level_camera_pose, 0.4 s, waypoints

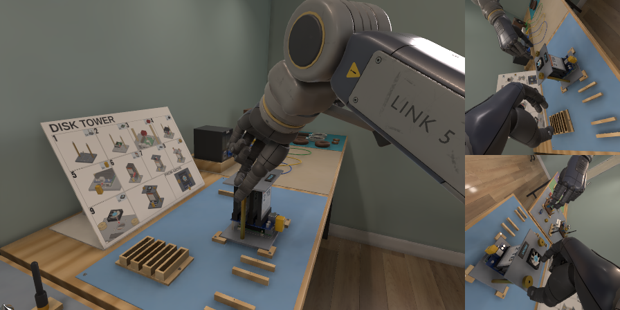R 86 168 625, -34 93 14, -47 -4 -88, 34, tips 18 12 125, 15 79 126, 6 43 74, -10 40 66, -21 39 60. L 20 157 377, -47 88 6, -13 0 -99, 33, tips 15 -23 124, 24 -71 125, 6 -71 125, -10 -40 66, -21 -39 59. Base. Camera 362, 1 27 96, 100 -2 0
R522542406466593514453496412034t500500500i500500500m500500500r500500500l500500500 L505539344453588506487500401033t500500500i500500500m500500500r500500500l500500500 B500500500

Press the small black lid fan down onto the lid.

R537540426466591524442499419032t497502500i500501500 L505539345r500500499
